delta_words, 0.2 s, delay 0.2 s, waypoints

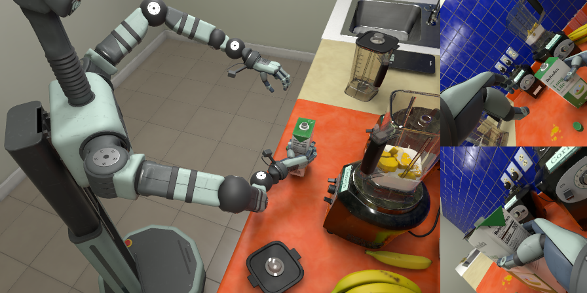R 224 807 751, 30 -7 95, 95 2 -30, 57, tips 9 6 106, 18 77 108, 2 74 105, -10 75 103. L 158 691 908, 43 87 -26, -77 50 41, 41, tips 13 -13 104, 20 -66 105, 5 -66 105, -8 -34 55. Camera 955, -5 73 68, 100 6 0

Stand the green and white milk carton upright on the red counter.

R tipaway 0 close 14t502520499i500493501m501492499r500498500 L near 1 open 1t500500500i500499500m500500500r500500500
